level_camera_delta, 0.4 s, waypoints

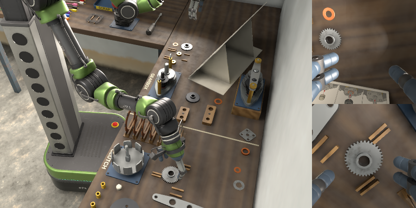R 45 979 632, -1 100 1, -56 -2 83, 79, tips 0 -49 145, 12 47 146, -12 47 146. L 200 885 1493, 0 100 0, 50 0 87, 67, tips 0 43 145, 12 -42 147, -12 -42 147. Base. Camera 1863, -1 72 69, 100 1 0

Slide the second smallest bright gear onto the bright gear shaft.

R499548501500510499501t500500500i500500500m500501500 L500500500500500500501t500501500i500500500m500500500 B500500500
